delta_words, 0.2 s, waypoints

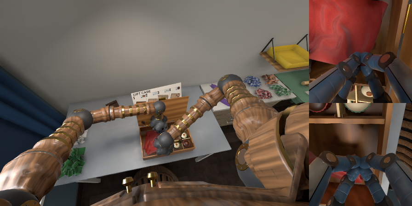R 56 912 225, -2 99 10, -57 7 -82, 2, tips 0 -12 176, 9 0 175, -2 9 175, -12 -1 175. L 33 906 352, 2 99 -14, -82 10 57, 6, tips 0 11 180, 9 0 183, -3 -15 181, -14 -2 182. Base. Camera 1009, 0 83 56, 100 0 0

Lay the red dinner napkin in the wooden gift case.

R right 33 down 9 away 7 tipaway 0 close 2t500508495i487501492m502487491r512500492 L right 33 down 9 away 6 tipaway 1 close 6t500483490i470499482m503527484r528502482 B500500500
